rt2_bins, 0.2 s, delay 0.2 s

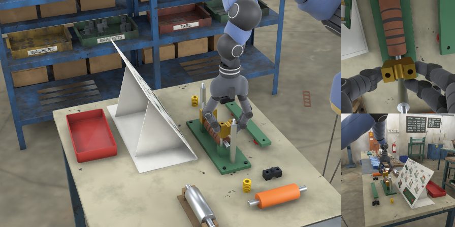R 657 -95 127, 1 0 -100, -93 37 -1, 39, tips 0 -33 177, 15 34 178, -15 22 176. Base. Camera 1438 1013 1034, -39 -75 -54, -87 48 -3

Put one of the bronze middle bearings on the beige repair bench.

0 128 128 147 127 128 128 216 128 128 128 128 128 128 128 128 128 128 128 128
